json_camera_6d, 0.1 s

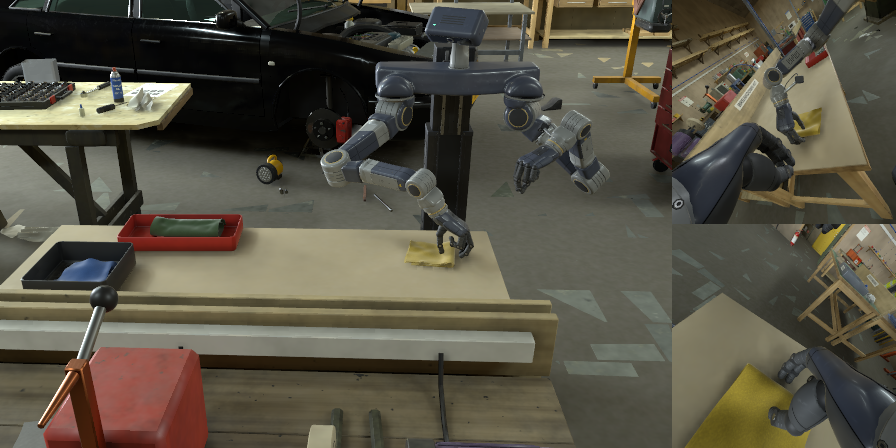R 343 80 1949, -5 90 43, 98 12 -13, 42, tips 15 18 124, 23 75 125, 6 76 126, -10 40 66, -21 39 60. L 550 -106 1947, -18 92 35, 91 2 42, 0, tips 16 -44 124, 24 -53 125, 6 -51 125, -10 -41 60, -22 -40 55. Base. Camera 1744, -1 -90 -43
{"right": {"position": [0.343, 0.080, 1.949], "rotation": [0.174, -0.419, 0.891, 0.983, 0.124, -0.134], "gripper": 0.042, "thumb": [0.015, 0.018, 0.124], "index": [0.023, 0.075, 0.125], "middle": [0.006, 0.076, 0.126], "ring": [-0.010, 0.040, 0.066], "little": [-0.021, 0.039, 0.060]}, "left": {"position": [0.550, -0.106, 1.947], "rotation": [-0.375, -0.391, 0.840, 0.909, 0.024, 0.417], "gripper": 0.000, "thumb": [0.016, -0.044, 0.124], "index": [0.024, -0.053, 0.125], "middle": [0.006, -0.051, 0.125], "ring": [-0.010, -0.041, 0.060], "little": [-0.022, -0.040, 0.055]}, "base": [0.000, 0.000, 0.000]}

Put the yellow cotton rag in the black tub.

{"right": {"position": [0.343, 0.081, 1.950], "rotation": [0.175, -0.419, 0.891, 0.983, 0.125, -0.134], "gripper": 0.042, "thumb": [0.015, 0.018, 0.124], "index": [0.023, 0.075, 0.125], "middle": [0.006, 0.076, 0.126], "ring": [-0.010, 0.040, 0.066], "little": [-0.022, 0.039, 0.060]}, "left": {"position": [0.550, -0.106, 1.947], "rotation": [-0.375, -0.391, 0.840, 0.909, 0.024, 0.417], "gripper": 0.000, "thumb": [0.016, -0.047, 0.123], "index": [0.023, -0.051, 0.125], "middle": [0.005, -0.050, 0.125], "ring": [-0.010, -0.041, 0.060], "little": [-0.020, -0.040, 0.054]}, "base": [0.000, 0.000, 0.000]}
